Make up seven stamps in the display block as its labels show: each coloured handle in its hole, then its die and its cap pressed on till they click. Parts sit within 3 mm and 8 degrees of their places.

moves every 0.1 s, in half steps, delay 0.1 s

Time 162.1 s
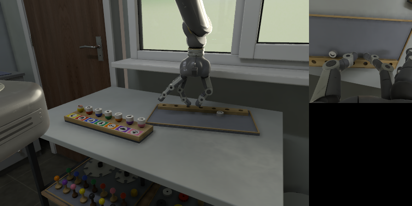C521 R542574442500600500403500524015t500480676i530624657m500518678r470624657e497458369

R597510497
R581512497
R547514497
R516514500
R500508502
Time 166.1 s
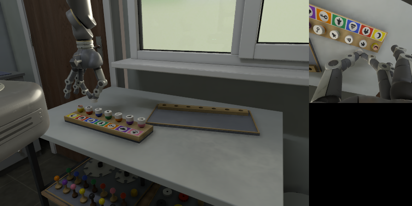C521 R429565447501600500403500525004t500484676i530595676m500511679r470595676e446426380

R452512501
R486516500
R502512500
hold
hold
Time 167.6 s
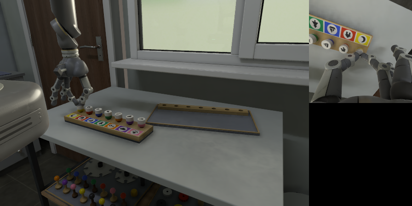C521 R419572448501600501403500525003t500484676i530595676m500511678r470595676e442430386

R500512498
R500490498
R500486498
R500488498
hold
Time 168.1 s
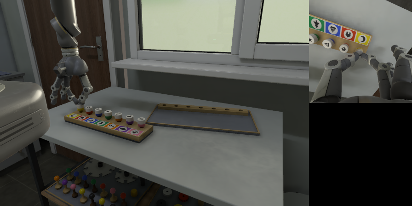C521 R419570448500600500403500525003t500484676i530595676m500511678r470595676e443429384

hold
hold
R500506498t500534480m500452465
R500514500t500527487i500507497m500462476r500507497
Rt500511495i500517491m500485491r500520489
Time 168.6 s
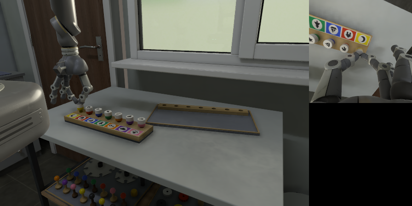C521 R419570448500600500403500525003t500484676i530595676m500511678r470595676e443429384

Rt500499500i500522487m500502499r500523486
Rt500498500m500505500r500519487
R500496500i500515489m500506500r500513490e508500499
R500484500t500498501m500504501
R500468500t500499500
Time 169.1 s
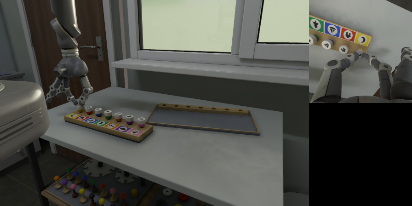C521 R419571448500600500403500524008t500483676i530619662m500515678r470621660e443430385

R500454500
R500450500m500499500
R500464500
R502482500
hold
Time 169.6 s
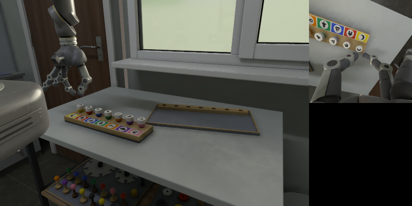C521 R419561448500600500403500524010t500482676i530624657m500516678r470625657e444425379

R500498500
hold
hold
R492480483t500496500m500504500
R482456466t500488500m500513500
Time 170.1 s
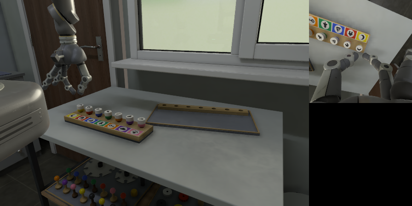C521 R419560448500600500403500525010t500482676i530624657m500516678r470625657e444424379

R471434449t500486500m500515500
R466422440m500511500
R463418436
R463422434
R466440440
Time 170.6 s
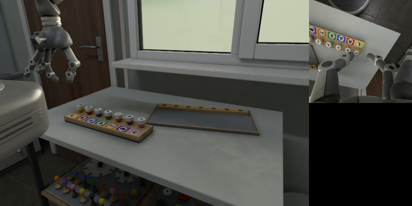C521 R411542434500600501403500524038t500469676i530624657m500530678r470625657e438411361

R473460453
R485480474
hold
hold
hold
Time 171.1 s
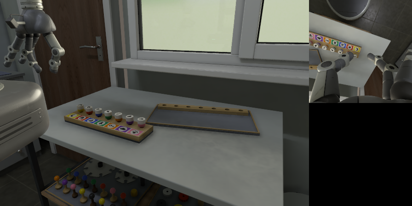C521 R406532424500600500403500524039t500468676i530624657m500530678r470625657e433406348

hold
R500500498
hold
R500500500
hold
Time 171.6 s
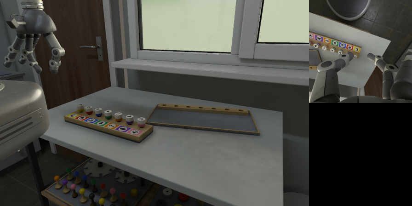C521 R406533424500600500403500525039t500468676i530624657m500530678r470625657e433406348

hold
hold
hold
hold
hold
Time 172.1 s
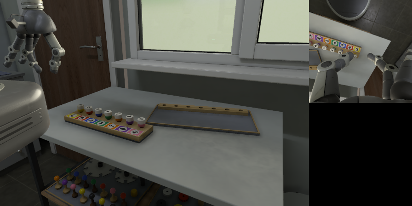C521 R406533424500600500403500525039t500468676i530624657m500530678r470625657e433406348

done
